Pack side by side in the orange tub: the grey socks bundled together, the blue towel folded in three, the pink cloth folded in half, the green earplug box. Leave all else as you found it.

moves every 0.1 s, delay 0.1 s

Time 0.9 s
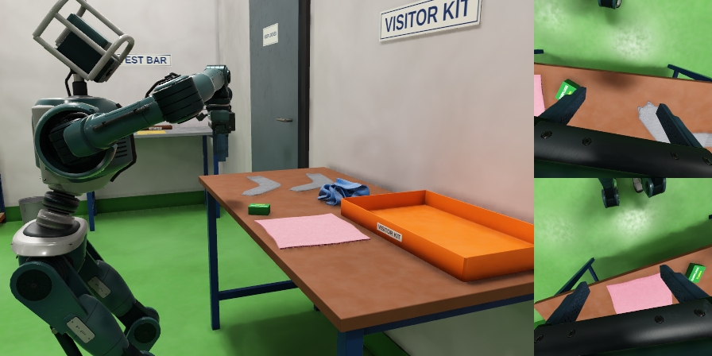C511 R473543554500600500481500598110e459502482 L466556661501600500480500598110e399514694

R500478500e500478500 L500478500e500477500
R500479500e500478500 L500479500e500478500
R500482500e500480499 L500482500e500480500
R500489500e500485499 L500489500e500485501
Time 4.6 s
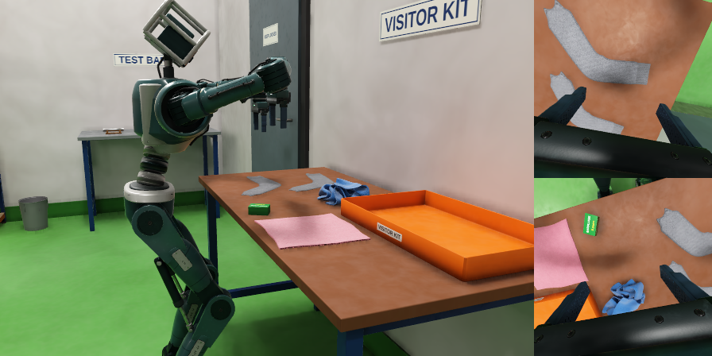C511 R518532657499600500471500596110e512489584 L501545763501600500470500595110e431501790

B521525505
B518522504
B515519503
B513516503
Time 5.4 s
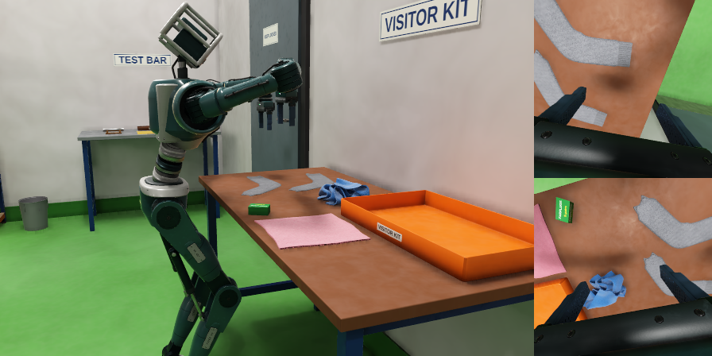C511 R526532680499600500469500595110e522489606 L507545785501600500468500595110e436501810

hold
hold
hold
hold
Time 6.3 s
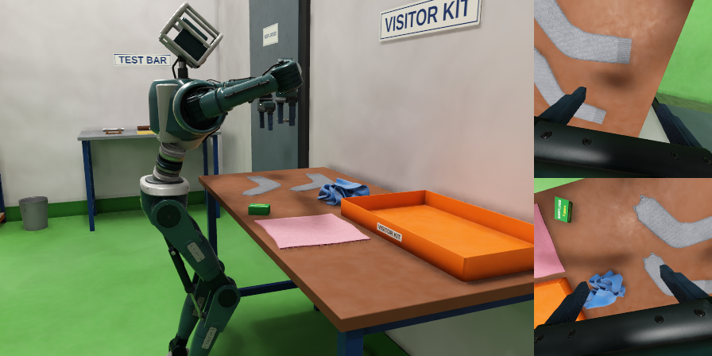C511 R526532680500600500469500595110e522489607 L508546786503600502468499595110e436501810

L517508506505501493500
L521509508507502491500
L525509509508503490500
L528509509509504489500e507509499
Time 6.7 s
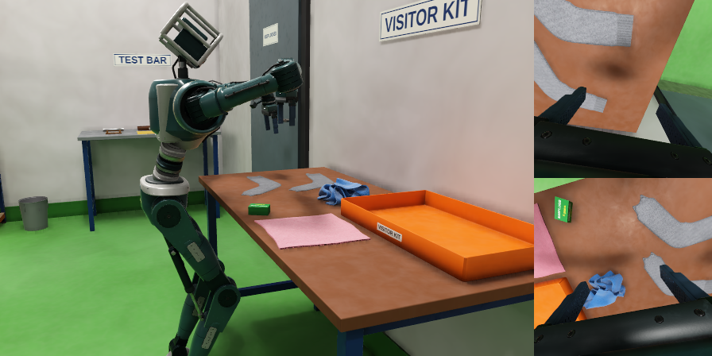C511 R526532680500600500469500595110e522489607 L517550789516598511470494595110e439503810

L532509509510504487500e507510499
L534509508510506485500e509511498
L537507506511508484500e509512498
L539505504512510483500e508511498
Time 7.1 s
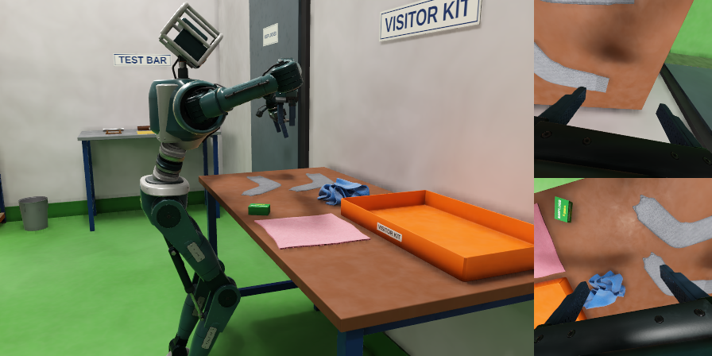C511 R526532680500600500469500595110e522489607 L530553792534592522475486596110e441506809

L541503501513511482500e510514497
L541502497514513482500
L541500491515516481500
Re500500500 L540498484515518481500e509517496
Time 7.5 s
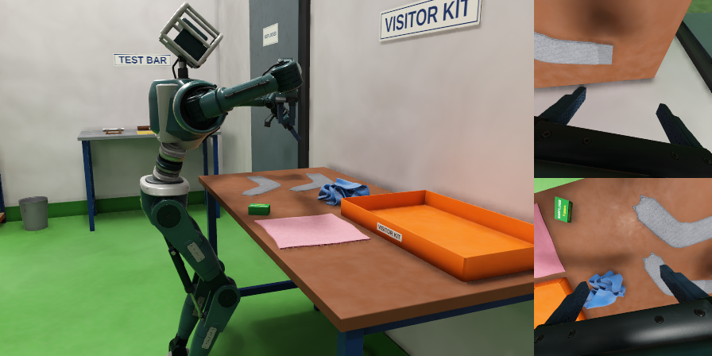C511 R526532680500600500469500595110e522489607 L547555792559575530487473595110e446511808

L538496477515520481500e507521496
L534495471515522481500
L530492465515524480500
L524487461515525479500
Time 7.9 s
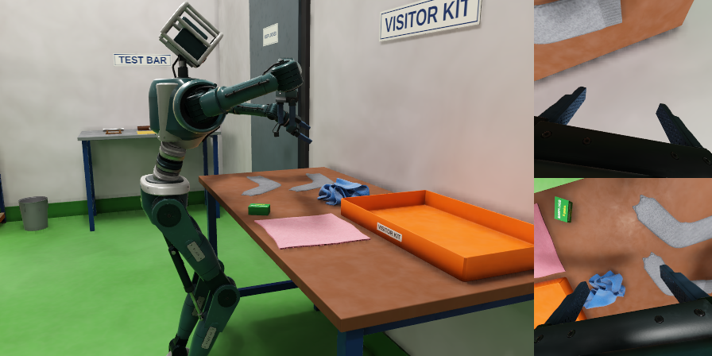C511 R526532680500600500469500595110e522488607 L562553782584549521505454589110e449519806

L517479460515526479500
L508470462518529479500e493506503
L500462465524531478500e491498505
L494460469534532478500e489495506
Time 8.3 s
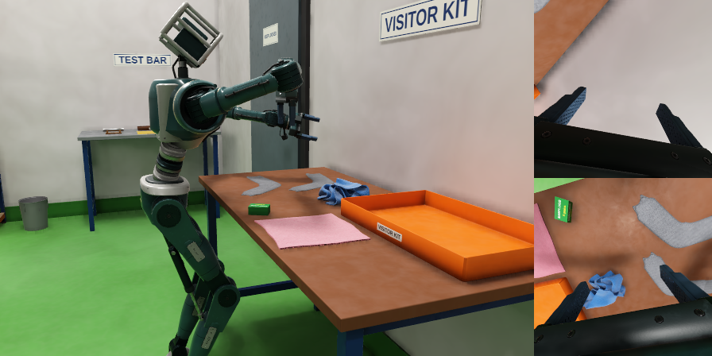C511 R526532680499600500469500595110e522489607 L568543765598519492519430569110e449524806

L490462473546531478500
L487471479556529477500
L484483482560528477500
L482498485561528479500
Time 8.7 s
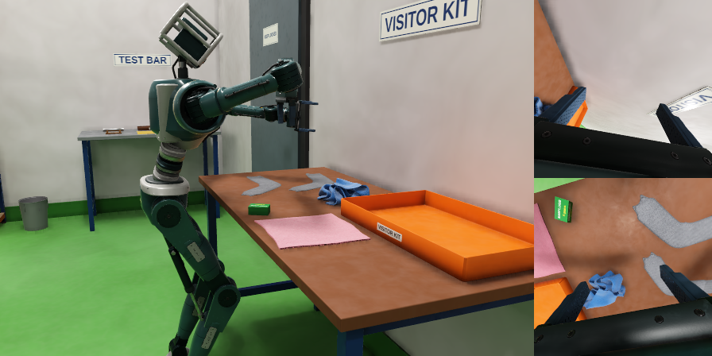C511 R526532680500600500469500595110e522489607 L563529754590507457507400498110e445520808

L480513487558528483500
L478527492554526488500
Re500500500 L477536499549525493500e498497501
L477540506545523496500e500500500
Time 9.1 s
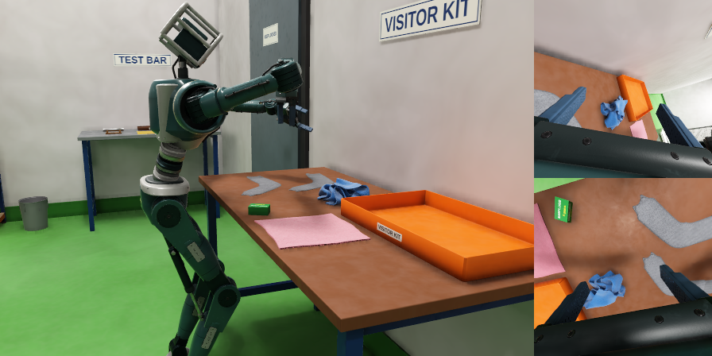C511 R526532680499600500469500595110e522489607 L554536750573532439470435430110e443516809

L478542515542521499500e499503500
L480539522540519501500
L482535528537516503500e500498500
L483531532534514504500e500500500
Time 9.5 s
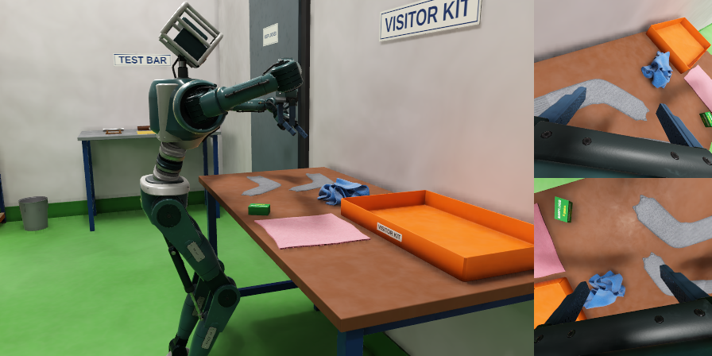C511 R526532680500600500469500595110e522489607 L545553758556566450446484418110e443516809

L485525535532513505500e502502499
L486519537529511506500e503499499
L487515535526509506500e500499500
L489511533523507506500e499502500
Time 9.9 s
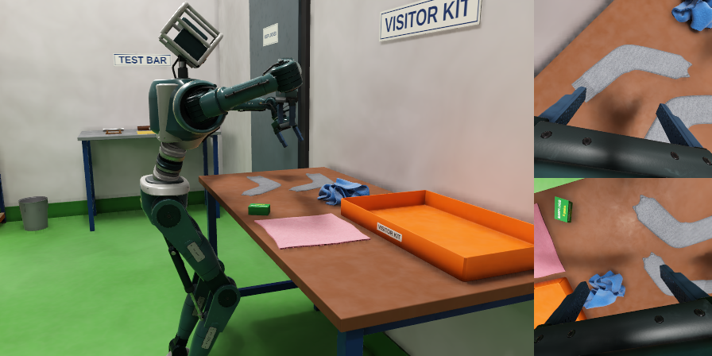C511 R526532680500600500469500595110e522489607 L539563773544587476432515429110e443516809

L490506530520505505500e500499500
L492504526516504505500e500498500
L493503521513503504500
L495501516510502503500
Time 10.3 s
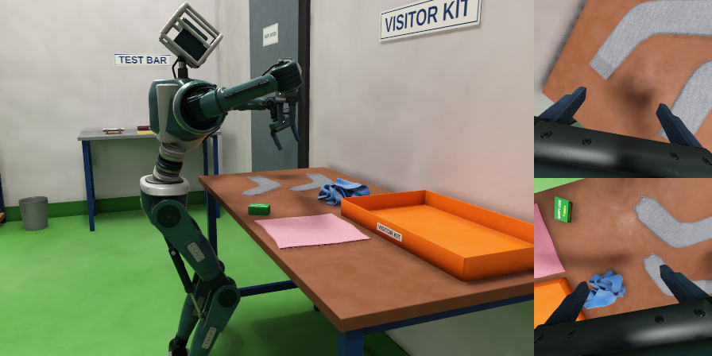C511 R526532680499600500469500595110e522489607 L535566785537593498425528440110e443516809

L496500511507502502500e500501500
L498500506504501502500e502503499
hold
L500500500
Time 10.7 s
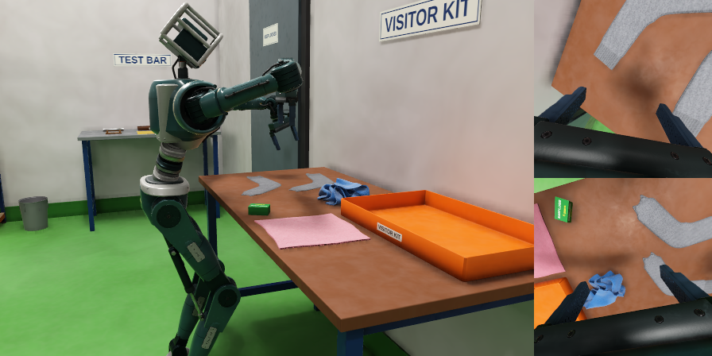C511 R526532680500600500469500595110e522489607 L534566789534594505423531444110e443517809

hold
hold
R501503502501504500500 L502501500499498499500
R502507505501510499492 L504503500499496498492
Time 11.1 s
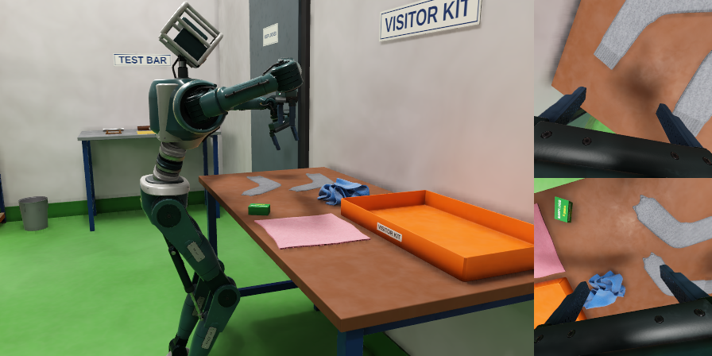C511 R526532680500600500469500595110e522489607 L534566789534594505423531444110e443517809

R503514509502518498500 L507505501498492497500
R504519513504525498491 L509507502496489496490
R505523514506530498500 L511508502495488495500
R505524515506532499493 L512509502495487495494
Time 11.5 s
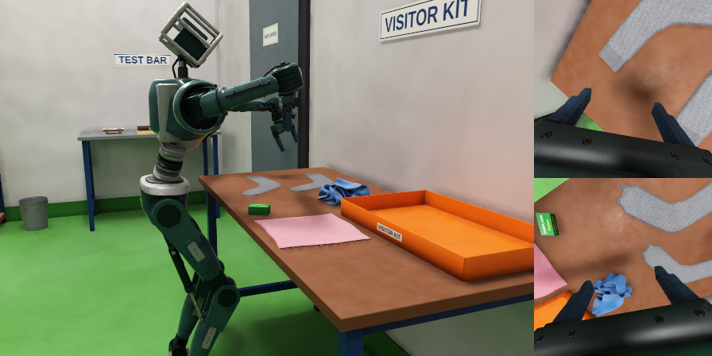C511 R528539684503600504498496600095e523490608 L537568790538592506432532434095e444518809

R505525516506533499500 L513509501495487494500
R505524516507533499494 L513509501495487494493
R505524516508533500500e502505506 L512509502494487494500
R505524516508533501493 L512508502494486494493
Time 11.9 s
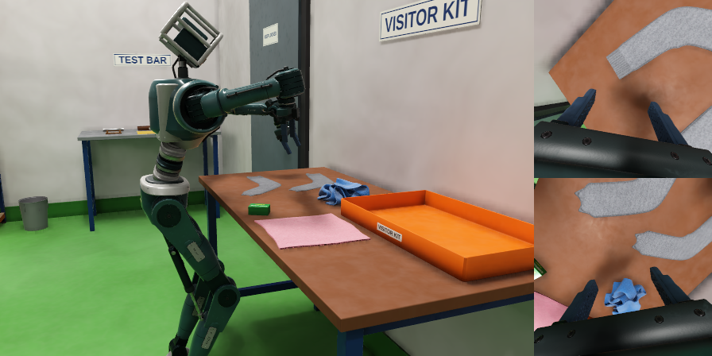C511 R530549691508599511545487589082e524494611 L542572790544590507449531420082e446521808

R505524516508533502500 L512509502494487495500
R505524516508533502493 L512509501494487495494
R506524515509532502500 L512509501494487494500
R505524516510532503494 L512509502494487494493
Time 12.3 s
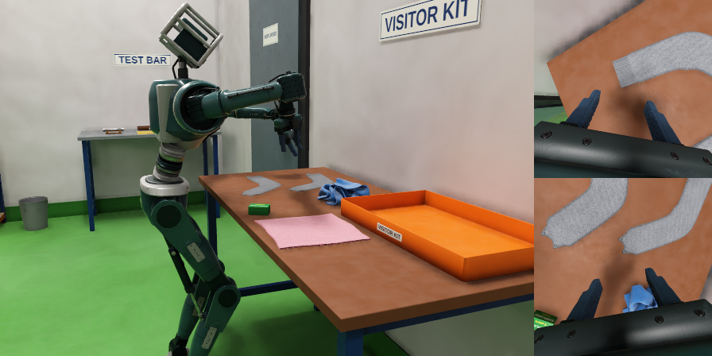C511 R532560698513598517580480556068e526497614 L548576791549587508468526409069e448524806

R505524516510532503500 L512509502493488494500
R505524516510532504493 L512509502493488494493
R505524516510532505500 L512509502493488494500e503505497
R506523515511532505493 L512509502492488494493
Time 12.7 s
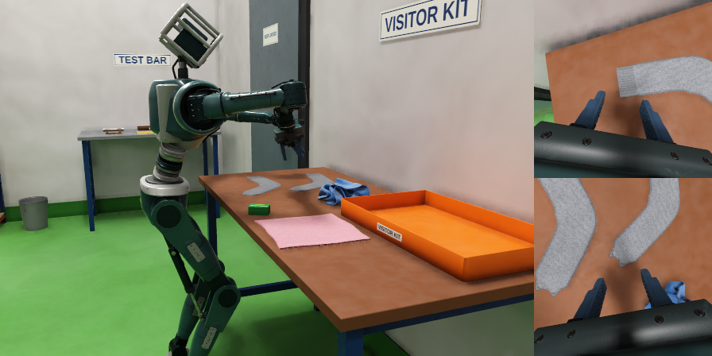C511 R535570704517596524597480511055e528504618 L553580792555583509488519403055e449528805

R505524516511531506500 L512509501492488494500
R505524516512531506494 L512508501492488494494
R505522515512530506500e501519508 L512508502493489494500e501505497
R505520514511527506500e500517508 L511507502493490495500e505509495
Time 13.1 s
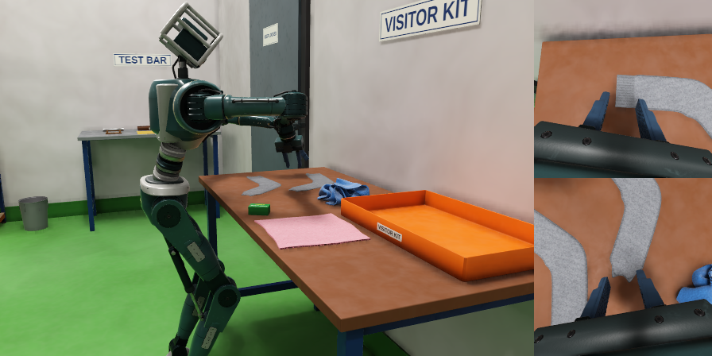C511 R537580711522593530593489464042e529512621 L558583792561579509506507400042e451531803

R504515511508520505500 L508505501495493496500e503508496
R502510506505513504500 L505504501497495498500
R501504503503506502500
R500501501501502500497
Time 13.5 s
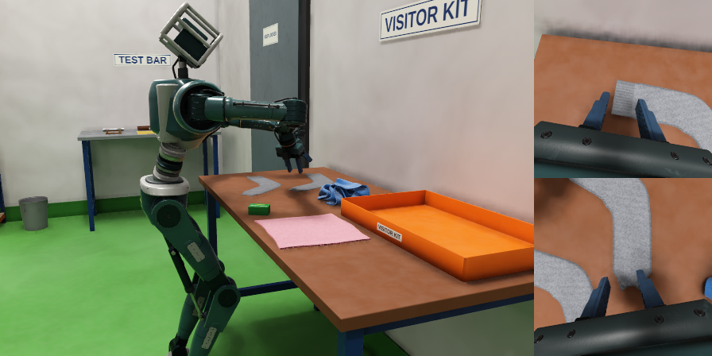C511 R539586715525591533580500440042e529518624 L561585793563577510516500401042e453533802

R500500500500500499497 L500501500500500499500
hold
hold
hold
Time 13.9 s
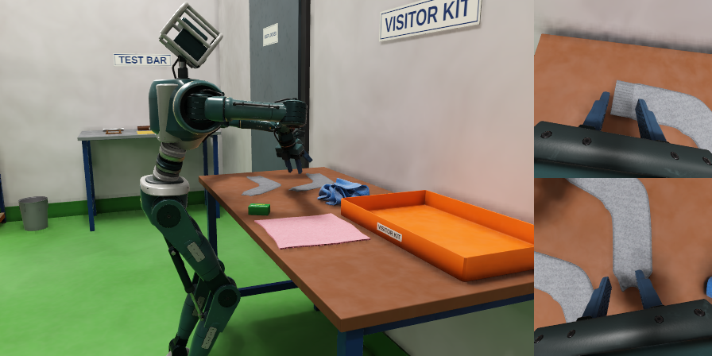C511 R539586715526591534580500440039e529519624 L561586793564576510516500401042e453534801

R501507501 L502507501
R502515502 L504516501
R503527504500499501500 L508528501500499501500
R505534505 L511534502
R505534505500498500500 L511534501500499500500
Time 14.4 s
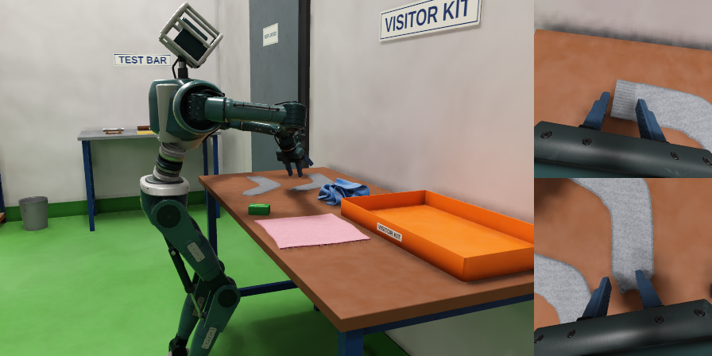C511 R540594716525591534580500441039e528525627 L564594793563577511517500401042e456538797

R504526504 L509527501
R502516502 L506516501
R501509502 L504508501
L501506501
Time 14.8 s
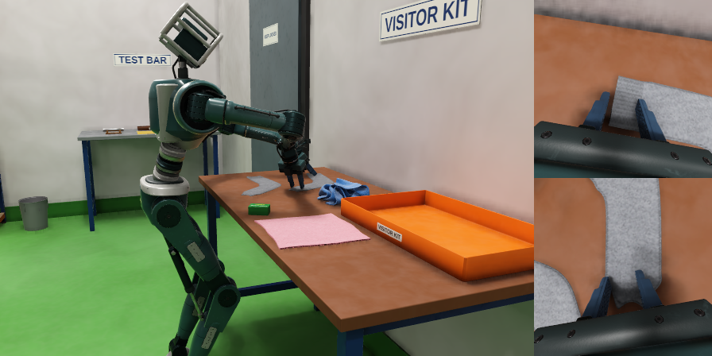C511 R541604717525591534581500442039e527529629 L567603793564576511518500402042e460541793

hold
hold
R500503500500500501490 L499506500500499501460
R500503500500500501490 L499506500500499501460
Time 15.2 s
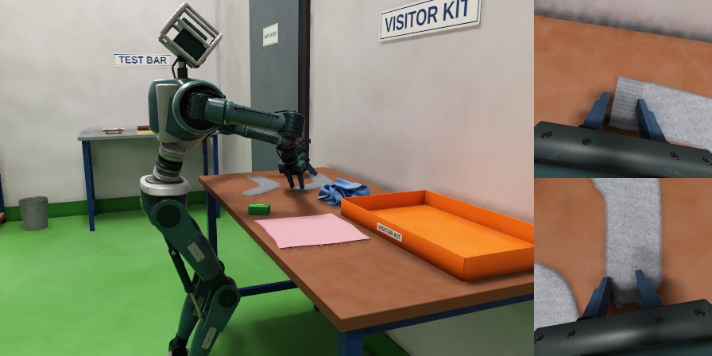C511 R541604717525591534581499442034e527529629 L567603793564576511518499402039e460542793

R500503500500500501490 L499506501501500501461
R500503500500500500490
R500503500500500500490
R499503500500500501490
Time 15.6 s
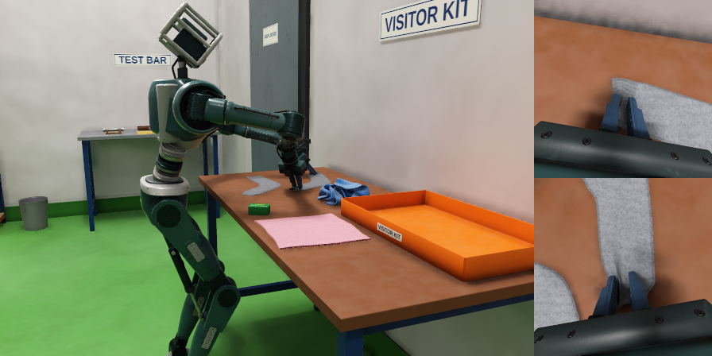C511 R541604717525590534581499442015e527529629 L568603793565575511517499402008e460542793

R499503500500500501493
hold
R500503499500501501495
hold
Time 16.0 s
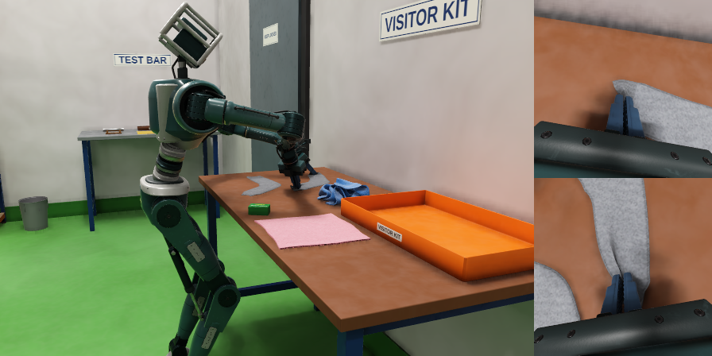C511 R541604717525590535581500442003e527529629 L568603793565575511518499402003e460542793

hold
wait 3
R498496500 L496500502
R495489499e502490500 L493492501500499502500
R489476499499499500500 L487478499
